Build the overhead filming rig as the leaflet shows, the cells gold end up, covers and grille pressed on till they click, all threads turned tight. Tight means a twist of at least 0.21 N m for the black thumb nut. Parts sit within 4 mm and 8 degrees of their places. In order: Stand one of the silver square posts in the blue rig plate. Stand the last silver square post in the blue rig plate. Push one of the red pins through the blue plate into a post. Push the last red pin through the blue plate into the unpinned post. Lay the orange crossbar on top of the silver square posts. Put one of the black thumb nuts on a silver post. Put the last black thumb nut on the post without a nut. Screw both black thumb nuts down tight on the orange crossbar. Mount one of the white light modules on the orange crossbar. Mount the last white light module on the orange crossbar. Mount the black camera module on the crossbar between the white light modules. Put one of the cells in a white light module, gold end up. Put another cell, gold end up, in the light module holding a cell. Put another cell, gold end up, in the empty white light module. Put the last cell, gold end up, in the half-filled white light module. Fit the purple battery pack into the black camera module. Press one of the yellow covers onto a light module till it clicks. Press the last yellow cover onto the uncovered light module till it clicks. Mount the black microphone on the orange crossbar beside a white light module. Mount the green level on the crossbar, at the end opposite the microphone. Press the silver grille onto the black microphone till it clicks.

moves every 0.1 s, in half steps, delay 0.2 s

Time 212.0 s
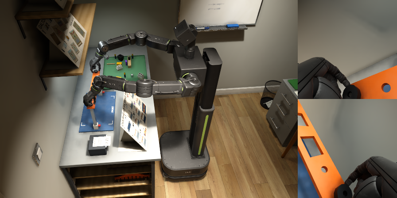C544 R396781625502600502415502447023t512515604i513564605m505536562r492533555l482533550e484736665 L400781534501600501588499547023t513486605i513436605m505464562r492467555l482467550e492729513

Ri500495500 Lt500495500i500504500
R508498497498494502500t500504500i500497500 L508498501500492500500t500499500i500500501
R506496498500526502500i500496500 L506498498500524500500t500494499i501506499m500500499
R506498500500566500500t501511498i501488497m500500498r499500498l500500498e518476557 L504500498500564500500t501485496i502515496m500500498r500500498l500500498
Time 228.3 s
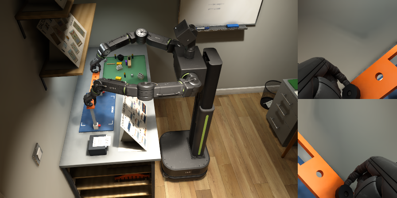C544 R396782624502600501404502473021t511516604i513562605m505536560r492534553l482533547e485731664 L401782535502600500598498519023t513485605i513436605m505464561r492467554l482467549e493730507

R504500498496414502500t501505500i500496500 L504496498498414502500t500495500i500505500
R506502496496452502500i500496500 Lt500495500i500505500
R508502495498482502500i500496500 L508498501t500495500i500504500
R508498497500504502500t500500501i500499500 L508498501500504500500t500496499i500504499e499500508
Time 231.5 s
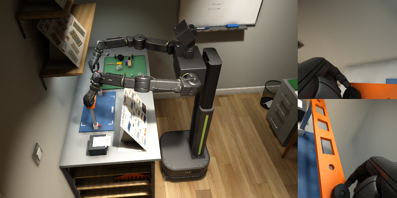C544 R395781625501600500436500423018t512518604i512560605m506536562r492534555l482532550e482740658 L400782534500600500569500572018t513482604i513440605m506463563r492466555l482467550e489731524

R508498499502542500500t501510498i501490498m500500498r500500498l500501499e511484541 L506498498500540500500t500490498i501510498m500500498r500500499l500500498
R506498500500580500500t502518495i503483495m500500497l500500498e522462562 L504500498500580500500t501482495i502518494m500500497r500500497
R506498498500614500500t503521493i503481493r500500497 L506500498500614498500t501481494i503519494l501500498
R508498497498632502500t503518495i502483495m500500497l501500498 L508498499500634500500t501483495i503517495m500500497r500500498l501499498
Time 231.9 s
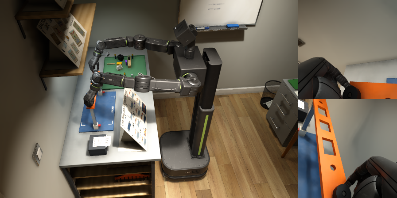C544 R395782625500600500431500427013t512521604i513557605m506536561r492534554l482533549e482741658 L400782535500600500574500568013t513479604i513443605m506463561r492466554l482467549e489731524

R508498495498642502500t503518495r500500498l501500498 L506498498502644500500t500485496i502515496r500500498
R504498496498646502500t503517495i501484495m500500497r500500498e493442431 L504498498502646502500t500487497i502514496m500500497r500500498l500500498
R502498498500632504500t504514496i502487496r500500498l500500498 L500498496504632502500t500489497i502512497r500500498l500500498
R500496500502612504500t504511498i502490498m500500497r500500498l500500498 L500496496504612504500t500491498i502510498m500500497r500500498
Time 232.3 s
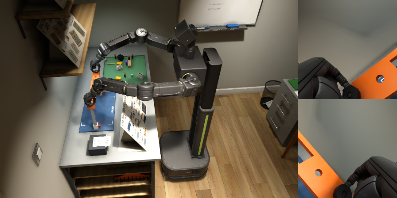C544 R396782624502600500401501489012t511522604i513556605m506536558r492534552l483533547e485730664 L401782535502600499600498503013t513478604i512443605m506463558r492466551l483466547e493731508

R500496500502592502500t504508498i502493498r500500498 L500498498504592502500t499493499i501507499r500500498l500500498
R502496500502582502500t503507499i501494499 L502498500502580502500t499495499i501506499
R504498500500560500500t501503499i500497499 L506500502502560502500t499497499i500503499l500500499
R506498500t499500500i499500500m500500501r500500501l500500501 Lt500500499i500500499m500500501r500500501l500500501
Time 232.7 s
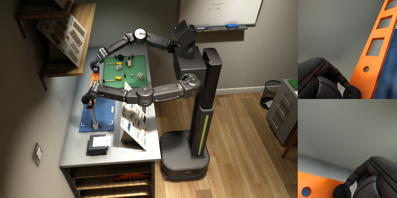C544 R396782624500600499412500548013t512521604i513557605m506536554r492534549l483533545e483725653 L400782534501600499584499445014t513479605i513443606m506463555r492466549l482466545e492739507

R506498500500514500500t499499500i499501500 L510498503500514500500t500501500i500499500
R506498500502502500500t500499500i500501500 L510498501498500500500t500501500i500498500
R506498500502478500500t500498500i500502500 L508498501498478500500t499502500i500498500
R504498500500450500500t500496500i500503500e507490541 L508498501498450500500t500503500i500496500e524484426
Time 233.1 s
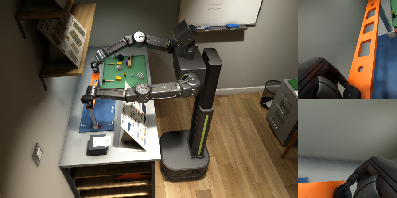C544 R396782624500600499424500565015t511519604i513558605m506536555r492533550l482533545e482727645 L400782534500600500571500429016t514481604i512441605m506463556r492466550l482466545e489742517

R504498500500426500500t501496500i500504500m500500504r500500502l500500501 L508498501500426500500t499504500i500496500m500500503r500500502l500500501
R506498500500404500500m500500505r499500503 L510498503502404500500m500500505r500501502l500500502
R506500502500382500500i500502500m500500505l500500501 L510500505502384502500r500500502l500500503
R504498502498366500500t501499500m500500503r500501503l500500501 L506500504502368502500m500500503r500500502
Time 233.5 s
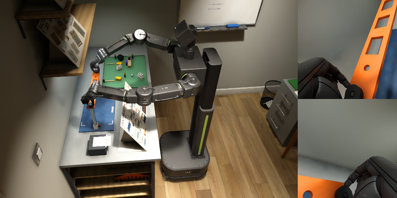C544 R396782624500600500410500543021t511516604i513562605m506536557r492533551l482533546e483725651 L400781534501600499587499451021t513484604i512437605m506463557r492466551l482466546e492740508

R502498504498356500500i500501500r500500502l500500501 L504500504500358504500e487448563
R500498504498358502500m500501501r500500502l500500501 L502498500500358504500m499500502r500500502l500500501
R500496504498366504500l500500501 L500496498498364504500r499500503l500501502
R500498502496378504500l500500501 L500494498498376504500m500500501
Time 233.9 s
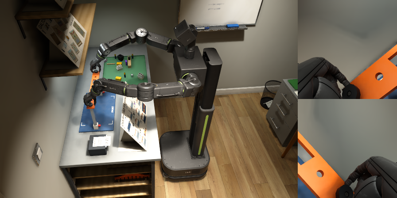C544 R396782624502600501404502473022t512515604i513563605m506536561r492534555l482533547e485730664 L401782535502600500598498519023t513485604i512436605m506463561r492466553l482466548e493731507

R504500498496412504500l500500501 L504496500498412502500
R506502496496450502500l501500501
R508502497l501500502 L508498501500478500500
hold
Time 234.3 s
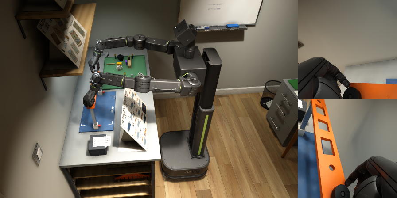C544 R395782625500600500437500423023t513515604i513564605m506537562r492534555l482533549e482740658 L400782534500600500569500572023t513485604i512436605m505463563r491467556l482467550e489731524

Rl500500501
hold
hold
R506498500500502500500t500505500i500495500 L504500498500502500500t500495500i500505500
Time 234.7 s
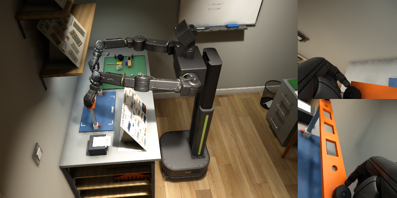C544 R395782624500600500441500419023t513515604i513564605m506537562r492534555l482533550e481741655 L400781535500600500565500576023t513485604i512436605m505463563r491467556l482467550e488732527

R506498498 L506500498500504500500
R506498500500504500500i500495500 L506500498500506500500i500505500
R506498500502512500500i500499500 L506500498500512500500t500499500i500501500
R504498500502544500500t500505499i500494499l500500499e513480541 L504500498500542500500t500494499i501507499m500500499r500500499l501500499
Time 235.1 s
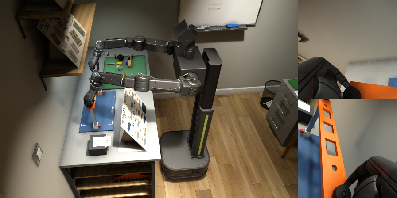C544 R395782624500600500440500420017t513518604i513560605m506537562r492534555l482533550e481741656 L400782535500600500565500576017t513481604i512440605m505463563r491467556l482467550e488732527

R506498498502580500500t501514497i502486497m500500498r500500498l500500498 L504500498500580500500t501485496i502515496m500500497r500500498l501500498e516478423
R508498497500612502500t502521494i503479493m500500497l501500498 L506498498502614498500t501478493i503522492r500500497
R510498497498632502500t503521494r500500497l501500498 L506498498502634498500i503520493m500500497l501500498
R508500497496642504500t503520494i502482494m500500497l501500498 L506496498502644500500t501480494m500500497r500500498l501500498
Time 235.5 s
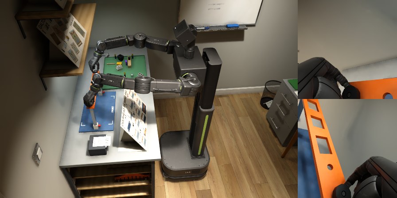C544 R395782625501600502421502438013t512521604i513556605m506537561r492534554l482533549e483738661 L400782535501600499583500556013t513479604i512443605m506463560r491467554l482467549e490730521

R504498496498646504500t503517495i502485495r500500498 L502496496504646502500t501481494i503518494r500500498
R500498498500630504500t504514497i502488497m500500497r500500498l500500498 L502496496504630504500t501483495i503517495m500500497r500500498l500500498
R500496500502606504500t504511498i502490498r500500498 L500496496504606504500t501486496i503514496r500500498l500500498
R502496500502584502500t504508498i501492498m500500498r500500498l500500498 L502496498504584504500t500488497i502511497m500500498r500500498
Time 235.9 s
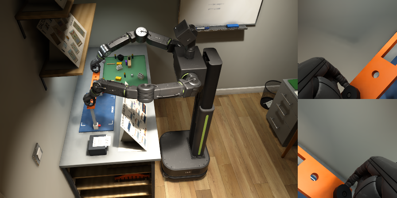C544 R396782624501600500400501509013t511521604i513556605m506537557r492533552l483533547e485727662 L401782535502600499599497483013t513479604i512443605m506463557r492467552l483467547e493733506

R504498500500572502500t503506499i500494499m500500498r500501498l500501498 L502496500502570502500t500490498i501510498m500500498r500499498l500499498
R504498500500564500500t501504499i500496499l500501499 L504496500502562502500t500493498i501507498r500500499
R504498498500544500500t500502500i500499500m500500501r500500501l500500501 L508498503500544500500t500497499i501503499m500500501l501500500
Rt499500500i501500500 L510500505500524500500t500501500i501500500r500500501l500500501
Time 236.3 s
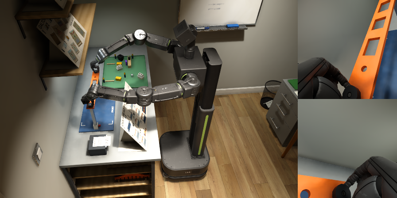C544 R396782624500600500416500554014t513520604i513557605m506537555r492534549l482533544e483726651 L400782534501600500580499440014t514479604i513443605m506463554r492467549l482466544e491740508

R506498500500508500500t500499500i501501500 L512498505500508500500i500499500r500500501
R506498500500496500500t500499500i500502500 L510496503500494500500t499501500i500498500l500501501
R506498500500472500500t501498500i500502500 L510496499498472500500t499502500i500498500
R504498498502448500500t501495500i500505500m500500501r500500501l500500501 L508498499498448500500t499505500i500496500m500500501r500500501e529484412
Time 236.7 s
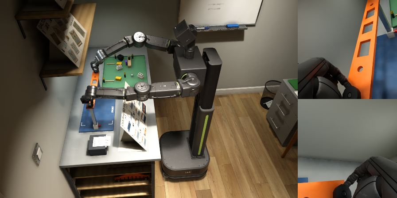C544 R396782624500600500424500565016t511519604i513559606m506537556r492534550l482533545e482727645 L399782535501600500571500429016t514481604i513441605m506463556r492467550l482466545e488742520

R504498498500430500500m500500504r500500502 L510500499500430502500m500500504r500500503l500500502e526472416
R504498502500412500500m500500505r500500503l500499502 L510500503500412502500t500502500m500500505
R506500502500390500500t500499500i499501500r500501503l501499502 L510502505502392502500m500500504r500499503l500500502
R504500502498370500500m499500503r500500503l500500501 L506500504502372502500m500500503r500499503l500500502
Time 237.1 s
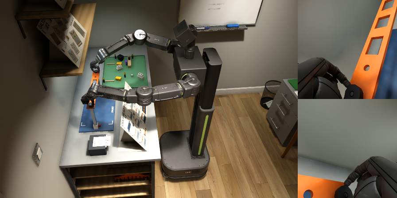C544 R396782624500600500410500543023t512515604i513563606m506537558r492533552l482533546e483726651 L400782534501600499587499451022t513485604i513437605m506463558r492467552l482467547e492739508

R504500504498358500500l500500501 L504500502502358502500i499499500r500500502e485450561
R500496504498358502500l500500501 L502498500500356502500r500500501
R500496506498364502500 L500496500498362504500l501500501
R500498504498376502500t500502500i500496500l500501502 L500494498498374504500t499498500i500502500
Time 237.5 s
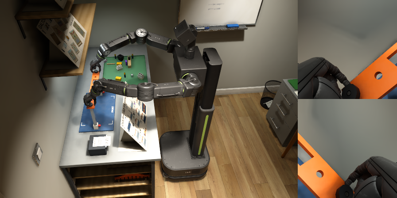C544 R396782624502600501403502475023t512514604i512564606m505537562r492533555l482532548e485731664 L401782535502600500599498517023t513485604i513437605m506463562r492466555l482467549e493731507

R502502500496410502500t500505500i500494500 L502496500498410502500t499495500i500505500
R506504496i500494500
R508502495498480502500t500505500 L508498501498482500500t500496500i500505500
R510498497500502502500t500501500i500496499 L508498499498502500500
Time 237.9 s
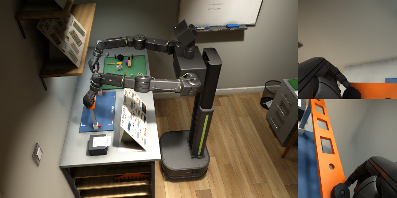C544 R395782625501600501436501424019t512517604i513560606m505537562r492533555l482533550e482740658 L400782534500600500570500572018t512482604i512439605m506463562r492466555l482467550e489731523

R508496499502540502500t501508498i501490497m500500499r500501499l500500499e511484541 L508498499500538500500t501490498i501510498m500500499r500500499l500500499e507486462
R506496500500580500500t501515496i502484495m500500497r500500497l500500498e522462562 L506500498500578500500t502482495i503517495m500500497r500500497l500500498e518478423
R506498498500614500500t502518495i502483495l501500498 L506498498502614500500t502480494i503519494
R508498497498634502500i503483495m500500497r500500498l501500498 L508498499502636500500m500500497l501500498
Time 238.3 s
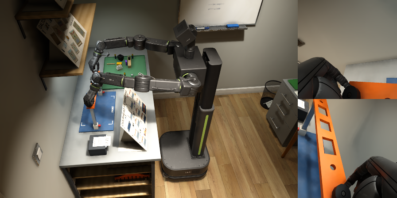C544 R395782625500600501431501427014t512520604i513556605m505537561r492534555l482533550e482741658 L400782535500600500573500568014t513479604i512443605m506463561r492466555l482467549e489731525

R508498495498642504500t503516496i503484495m500500497r500500498l501500498 L506498498502646500500t500483495i502517495m500500497r500500498l501500498
R504498496498646504500t503514497i502486496r500500498l500500498 L504496498502648502500t500485496i502515496r500500498
R502496498500630504500t504512497i501487496m500500497r500500498l500500498e484464415 L500496498504630502500t500487497i502513497m500500497r500500498l500500498
R500496500502606504500t505511498i501489497r500500498l500500498 L500496498504606502500t501489497i502511497r500500498l500500498
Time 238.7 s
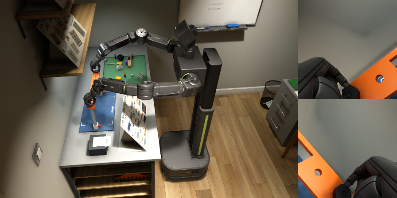C544 R396782624502600500401502490013t510521604i514556605m505537557r492534552l483533547e485731664 L401782535502600499600498503013t513478604i512443605m506463557r492466552l483467546e493730509

R502496500502584504500t505509498i501491498m500500498r500500498 L502498498504584502500t501492498i502508498m500500498r500500498
R504496500502572502500t504508498i501492498m500500498r499501498l500501498 L504496500502572502500t500494499i501506499m500499498r500499498l500499499
R504496498502564500500t502506499i500494499l500500499 L506496500502562502500t500496499i501504499m500499499r500499499
R504496498502544500500t500502500i500498500m500500501r500500501l500500501 L508498503500542502500t500498500i500501500m500500501r500500501l500500501
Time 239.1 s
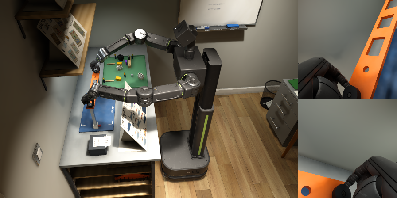C544 R396782624500600499411500546014t512520604i513556605m505537555r492533549l482533545e483726653 L400782534501600500585499447014t513479604i513443605m506463555r492467549l483467544e492739507

R504498498502522500500t499500500i500500499 Lt499500500i499500500l500501501
R506498500500506500500t499499500i500501500 L510498503500506500500t499501500i500499500
R506498500500494500500t500498500i500501500 L510498501500494500500t499501500i500498500
R506498500500470500500t500497500i500502500 L508498501498470500500t499502500i500498500
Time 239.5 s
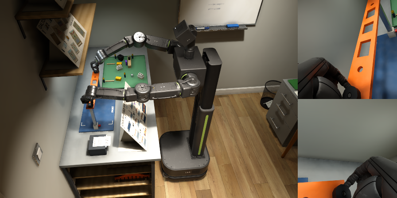C544 R395782624500600500424500565016t511519604i513558605m505537555r492534550l482533545e482728645 L400782534500600500571500429016t513481605i512442606m506463555r492466550l482467545e489742517

R504498500500446500500t501496500i501504500m500500501r500500501l500500501e509490545 L508498501498446500500t499505500i500495500m500501502r500500501l500500501e522480417
R504498500500428500500i500505500m500500504r500500503l500499502 L508500501500428502500t500504500i500496500m500501504r500500502e526468426
R504498500500410500500m500500505r500500503 L510500501502410502500m500500505l500500501e520454451
R506498502500388500500m500500505r500500503l501499502 L508502503502390500500m499500504r500500502l500500501e513444489
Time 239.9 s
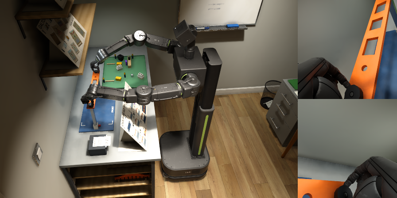C544 R396782624500600500414500551021t511516604i513561605m505537556r492534550l482533546e482727649 L400782534501600499582499443021t512484605i512438606m506464556r492466550l482468545e491741511

R504498502500368500500t501500500r500500503 L506500504502370500500m499500503l500500501
R502498504498358500500m500500502l500500501 L504500504500358502500r499500502l500500501
R500498504498358502500l500500501 L502496500498358504500l500500501
R500498506498366502500 L500496498498364504500r500500502l500500501
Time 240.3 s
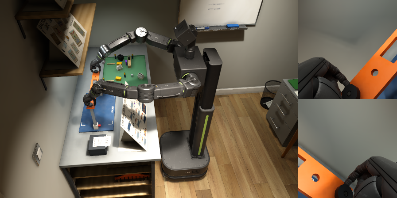C544 R396782624502600501400502493023t512515604i513564605m505537561r492533554l483532548e485727661 L401782534502600500600498499023t513486605i512436606m505464561r492466553l482468547e494732506

R500498504498378502500t500503500i500497500l500501501 L500496498498378504500t500496500i500504500r500500502l500500503
R504502498496414502500t500505500i500495500 L502496498498414502500t500494500i500506500
Ri500495500 L506498500i500506500
R508502497498482502500t500504500i500496500 Lt500499500i500502500
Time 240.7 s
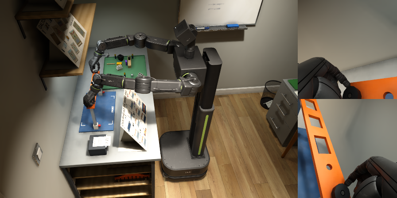C544 R395781625501600502429502429021t513516604i513562605m505537562r492534555l482533549e483738661 L400782534500600500576499565020t513484605i512438606m505464562r492467555l482468549e490729520

R508498499500504502500i500496499 L508498501500502500500t500493498i501508498r500500499l501500499
R506498498502544500500t501510498i501489497m500500499r499500499l500500499 L508498499500542500500t501486496i502514496m500500498r500500498l501500498
R506498498500584500500t502518495i502482495m500500497r500500497l500500498e522462562 L506498498500584500500t502481495i503519494m500500497r500500497
R506498498500618500500t503522493i503480493 L506498498500618500500t501480494i503520493l501500498
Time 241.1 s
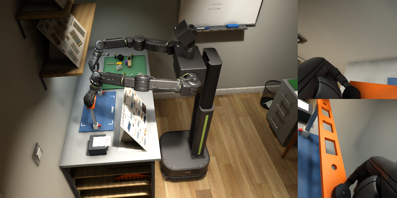C544 R395782625500600500438500422015t512520604i513558605m505537562r492534555l482533550e481741656 L400782535500600500568500573014t513480604i513442605m505464562r492467555l482468550e489731527

R508498497498634502500m500500497r500500498l501500498 L506498498502636500500t501480494i503520493m500500497r500500498l501500498
R508498497498642504500t503520494i502482494m500500497r500500498l501501498e504426468 L506498498502646500500t501481495i502519494r500500498
R504498496498646504500t504518495i501483495r500500498 L504496496504648502500t502483495i502517494m500500497r500500498l500500498
R502496498500628504500t505516496i501486496m500500497r500500498l500500498 L502496496504630502500t502485496i501515496r500500498l500500498
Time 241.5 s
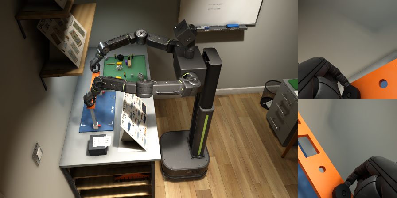C544 R396782625502600501404502472012t511521604i514556605m505537558r492534552l482533547e485733665 L400782535502600499598498521012t513479604i514443605m505464558r492467552l483468547e492729512

R500496498502604504500t505512497i501488497r500500498l500500498 L500496498504604504500t502488497i502512497m501500497r500500498
R502496500502584504500t504509498i501491498m500500498r500500498 L500498500504582502500t501490498i502510498r500500498l500499498
R504496500502572502500t503507499i501493499m500500498l500500498 L502496500502570502500t499493498i501508498m500499498r500499498
R506496500502562500500t502505499i501495499m500500499l500500499 L506498502502560502500t499495499i500506499m500499500r500499499
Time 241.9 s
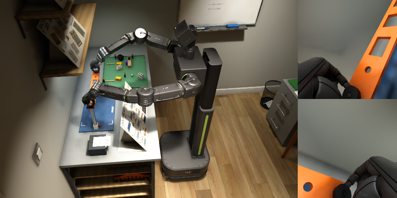C544 R396782624500600499408501538013t512521604i512557605m505537555r492533550l482534545e484726655 L400782534501600499589499455013t514479604i513443605m506464554r492467550l482467545e493738505

Rt500502500i500499500m500500501r500500501l500500501 L508498503502540502500t500498500i500501500m500500501r500500501l500501501
Rt499500500i499500500l500500501 Lt500500499i500499500
R504498498500506500500t500499500i500501500 L510498503498506500500t500501500i500499500
R504498500500492500500t500498500i500501500 L510498501498492500500t499501500i500498500
